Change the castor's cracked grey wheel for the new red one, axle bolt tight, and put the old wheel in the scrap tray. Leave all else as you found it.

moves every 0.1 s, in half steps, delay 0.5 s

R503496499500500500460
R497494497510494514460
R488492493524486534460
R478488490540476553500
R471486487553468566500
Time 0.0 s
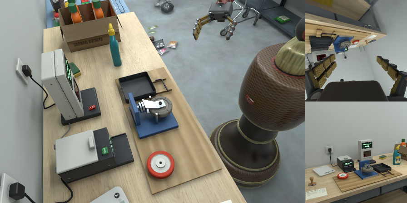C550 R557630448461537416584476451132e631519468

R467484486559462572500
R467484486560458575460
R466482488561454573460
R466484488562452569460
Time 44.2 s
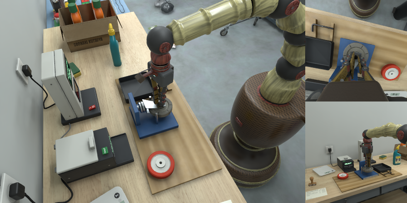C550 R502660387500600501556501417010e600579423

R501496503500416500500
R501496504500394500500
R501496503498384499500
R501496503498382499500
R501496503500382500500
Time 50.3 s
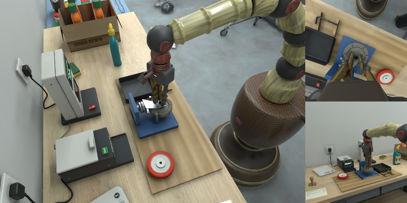C550 R502659387500600501561500421019e600578423

hold
hold
hold
R501498503500500500497
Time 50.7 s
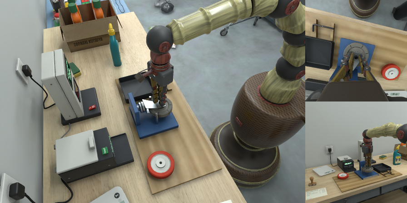C550 R502659387500600501556500417012e600578423

R501498503500496500500
R501498503500476500500
R501498503500450500500
R501498503500418500500
R501498503500394500500
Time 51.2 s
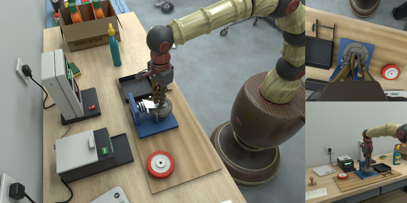C550 R502659387500600501556500417009e600578423

R501498503500384500500
R501498503500382500500
R501498503500382500500
R501498503500382500500
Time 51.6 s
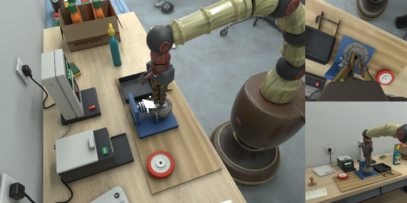C550 R502659387500600501582500443009e600578423

R501498503500382500500
R501498503500382500500
R502498501501382498500
R502498501501382498500
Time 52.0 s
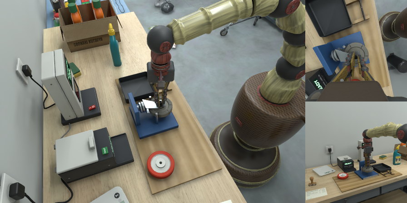C550 R502659387500600501596500527009e601578423

R502498501500382500500
R502498501500382500500
R502498501500382500500
R504498501500382500500
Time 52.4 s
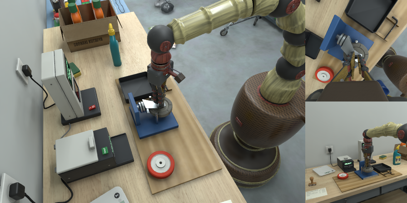C550 R502659387500600500540500592009e600578423

R504498501500382500500
R504498501500382500500
R504498501500382500500
R504498501502382501500
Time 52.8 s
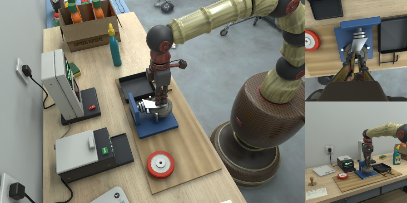C550 R501659387500600500454500589009e600578423

R504498501502382501500
R504498501500382500500
R504498501501382498500
R503498503500382500500
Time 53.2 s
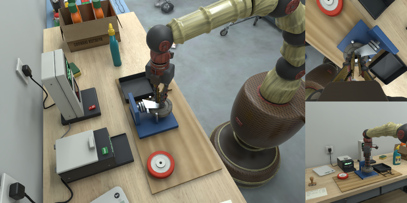C550 R501659387500600500402500521009e600578423

R503498503500382500500
R503498503500386500500
R503498503500406500500
R503498503500432500510
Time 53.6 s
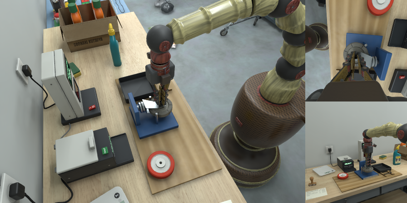C550 R501659387500600500422500437009e600578423

R503498503502462501500
R503498503500490500500
R503498503500520500500
R502498505500548500500
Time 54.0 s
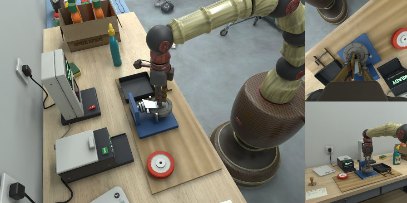C550 R502659387500600500492500400009e600578423

R501498503500580500500
R501496503500604500500
R501496503500612500500
R501496503500614500500
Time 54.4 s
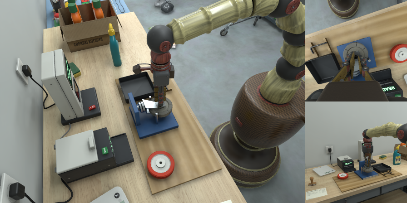C550 R502659387500600500503500400019e601578423

R501496503499614502500
R501496503499614502500
R501496503498614499500
R501496503498610499500
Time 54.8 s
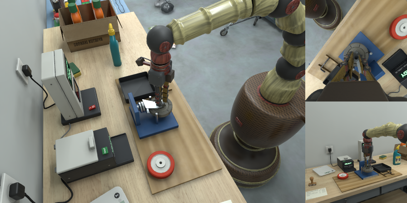C550 R502659387500600501438501422019e600578423

R501498503500590500500
R501496503500564500481
R503496503500536500500
R501496503500514500500
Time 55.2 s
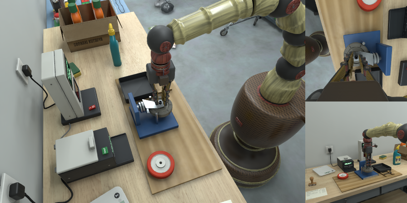C550 R502659387500600500400500496019e600578423

hold
hold
hold
hold
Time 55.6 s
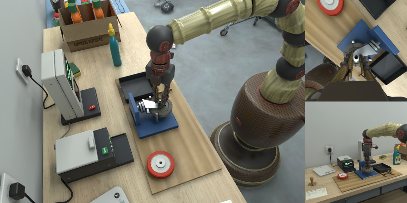C550 R502659387500600501411500545019e600578423

hold
hold
R504498501500476500500
R504498501500450500500
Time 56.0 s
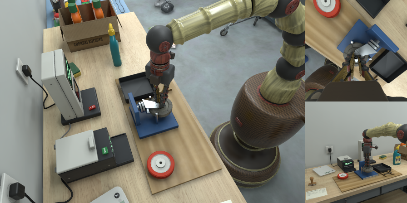C550 R501659387500600501412500547010e600578423

R504498501500420500500
R504498501500396500500
R504498501500386500500
R504498501500384500500
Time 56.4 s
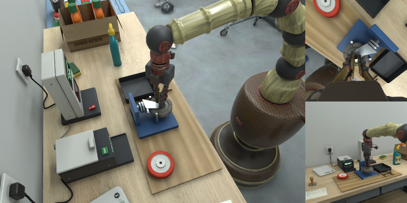C550 R501659387500600501409500540008e600578423

R503498503500384500500
R503498503500384500500
R503498503500384500500
R503498503500388500500
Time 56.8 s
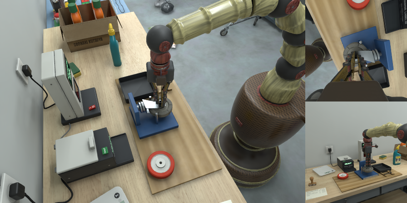C550 R501659387500600501404500472008e600578423

R503498503500408500500
R503496503500434500500
R503494503500466500500
R501490503500488500500
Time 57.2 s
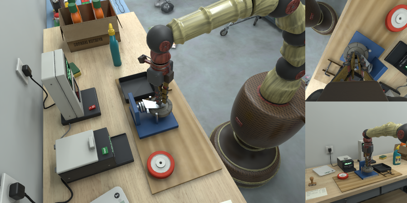C550 R502659387500600500460500409008e601578423

hold
hold
hold
R501476503
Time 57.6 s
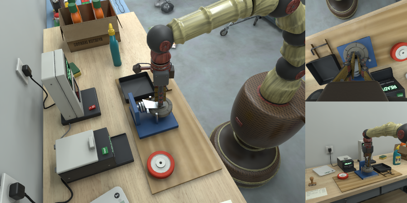C550 R502659387500600500509500400008e601578423

R503454503
R503440503
R504442499500504500500
R516448480500520500500
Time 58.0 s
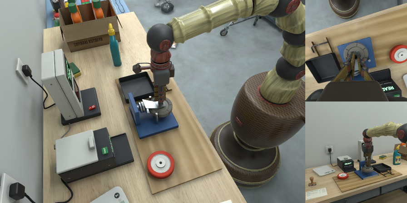C550 R502658387500600500510500401008e601578423

R532460458500538500500
R547476436500554500500
R556490422500566500500
R559500419501572498500
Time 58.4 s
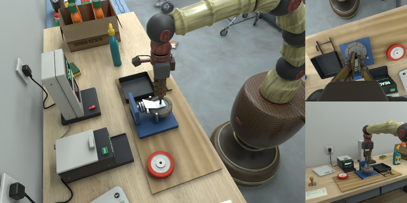C550 R502647387500600500509500400008e601576423

R557502419498572499500
R556502420498572499500
R558500421498574499500
R559500419498574499500
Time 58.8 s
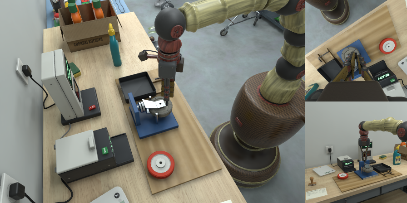C550 R511642374499600501471501404008e607574419

R558504421498574499500
R554516426498578499500
R548530437498582499500
R533548455498578499500
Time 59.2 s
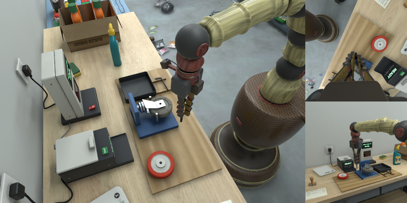C550 R523643356500600501425501433008e612573413

R520558475498570499500
R510564491498560499500
R504566499498554499500
R501558503497546501500
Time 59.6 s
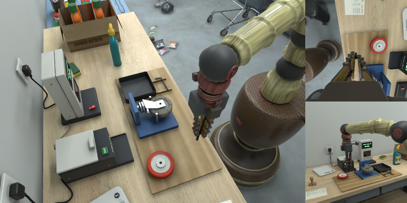C550 R535647339500600501401500486008e615574407

R501548504499538502500
R501524504500522500500
R503506503
hold
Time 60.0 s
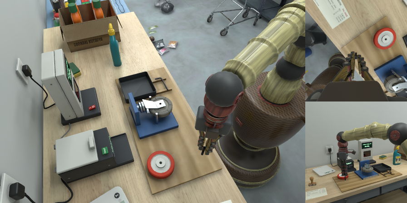C550 R537661335500600501405500532008e615576404

hold
hold
hold
hold
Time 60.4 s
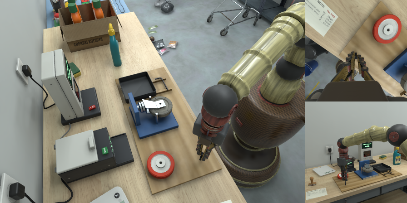C550 R537669335500600501413500549008e614577404

R501500503498500499500
R501502504
R499502504496500499500
R499502502
R501502503
R501502503
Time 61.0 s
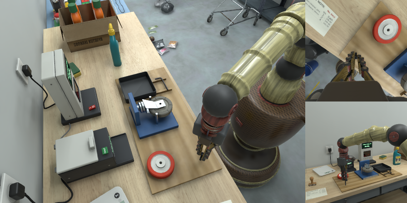C550 R538669335501600500413500549008e614577404

R501496503
hold
hold
hold
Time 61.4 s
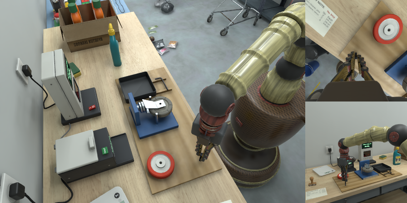C550 R537670335501600499413502549008e614577404

hold
hold
R503496503500500500518
hold
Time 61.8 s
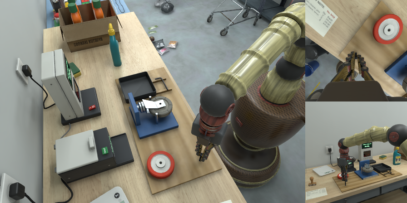C550 R537670335501600499413502549008e614578404

hold
hold
hold
hold
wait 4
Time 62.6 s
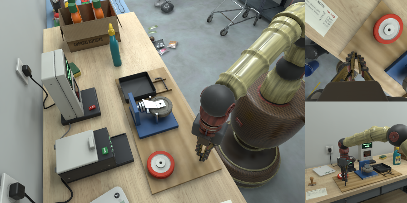C550 R537670335501600499413502549013e614577404

hold
hold
hold
hold
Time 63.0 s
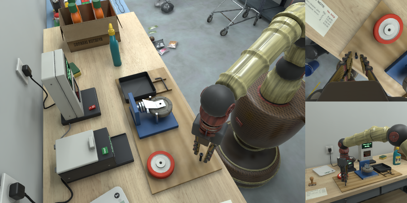C550 R537670335501600499413502549026e614577404

hold
hold
hold
hold
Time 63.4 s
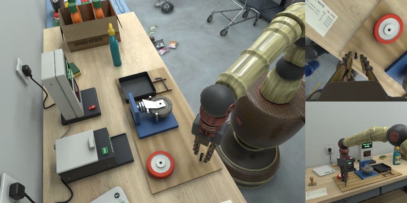C550 R537670335501600499413502549026e614577404

hold
hold
hold
hold
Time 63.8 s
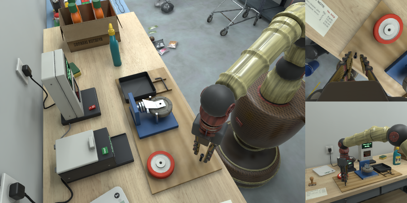C550 R537670335501600499413502549026e614577404

hold
R501476503500500500540
R500452506500502500540
R491434520498508506540
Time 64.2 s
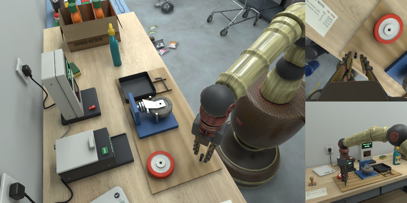C550 R537670335501600499413502549026e614577404

R481432540497518509540
R469446563492530516540
R459466579491538520540
R456478586488540521540
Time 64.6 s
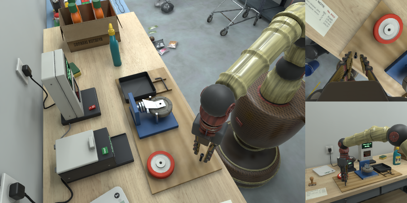C550 R537667335501600499413502549026e614577405

R455482588488540521540
R455488588487536519540
R455494588488532517540
R457498591488528515540
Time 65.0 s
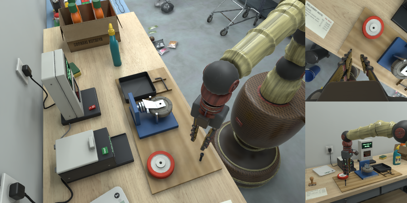C550 R532655345492600495422496563036e620570415

R457500591489524513540
R457504589490522511540
R459506583490522511537
R467514562490516509500
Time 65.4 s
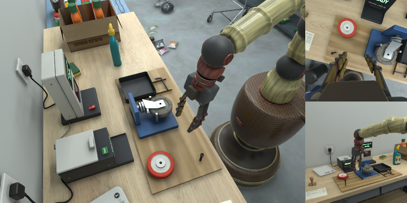C550 R522653364476596490444494583066e628566426

R476518538495510507500
R486512516
hold
R502498501500500500500
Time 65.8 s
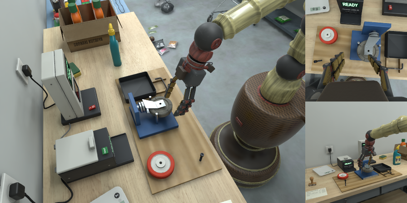C550 R512654382465593487461498592092e631565432

hold
hold
R496512501
R490526498
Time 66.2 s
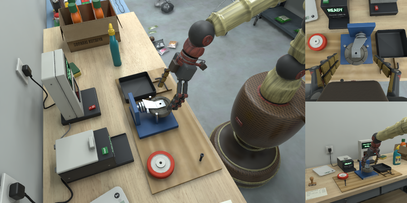C550 R507657389461591486467500594116e630566433

R486536497
R487534495
R489528496
R492522499
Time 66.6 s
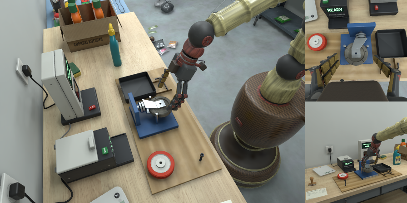C550 R507657389461591486467500594116e629566433

R496512501
R499502502
R501496503
R501496503500500500473
